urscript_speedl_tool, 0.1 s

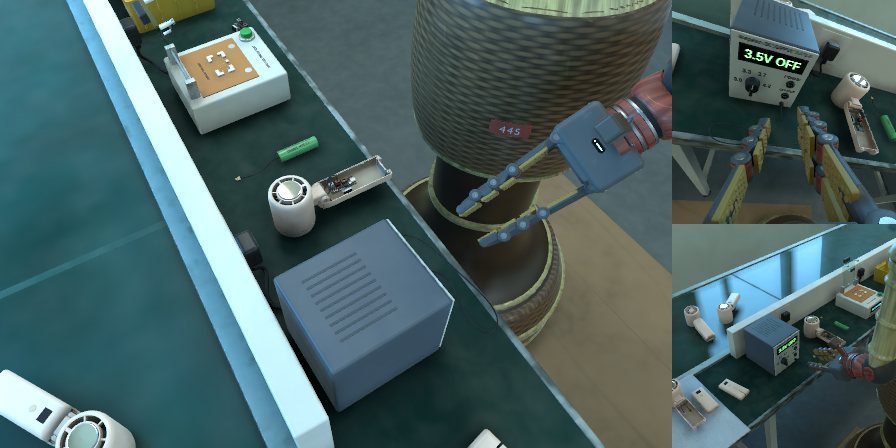R 161 557 385, -80 54 -26, -49 -33 80, 34. Camera 656, -4 82 57, 100 4 0

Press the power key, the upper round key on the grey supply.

speedl(in_tool([0.007, -0.007, -0.036, 0.05, -0.01, -0.02]), a=5)
rq_move(113)
